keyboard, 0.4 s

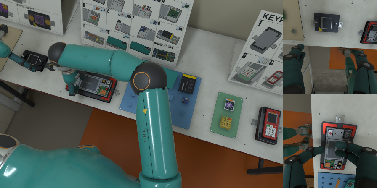R -253 890 354, -1 100 0, 15 0 99, 25, tips 0 -22 130, 12 20 130, -12 20 131. L -473 804 399, 1 100 0, 96 -1 -29, 126, tips 0 75 145, 12 -74 147, -12 -74 147. Base. Camera 1794, -1 94 33, 100 1 0

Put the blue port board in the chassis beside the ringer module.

R> d85 r10 s12 q15
